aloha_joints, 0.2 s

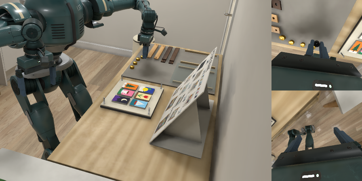R joints 87 76 -69 130 -80 104 -126, 327 -302 975, 0 -1 -100, 0 -100 1, 110. L joints 62 90 -62 133 91 -91 68, 299 350 899, -1 0 -100, 42 -91 -1, 19. Torso joints 330. Base. Camera 1136 -782 1504, -53 68 -51, 76 64 7
[1.083, 1.579, -1.076, 2.328, 1.580, -1.580, 1.178, 0.17, 1.515, 1.330, -1.210, 2.262, -1.389, 1.821, -2.190, 1.00, 0.330, 0.000, 0.000, 0.000]

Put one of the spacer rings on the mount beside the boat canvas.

[1.142, 1.340, -1.097, 2.254, 1.533, -1.677, 1.316, 0.00, 1.514, 1.332, -1.211, 2.262, -1.390, 1.819, -2.192, 1.00, 0.330, 0.000, 0.000, 0.000]
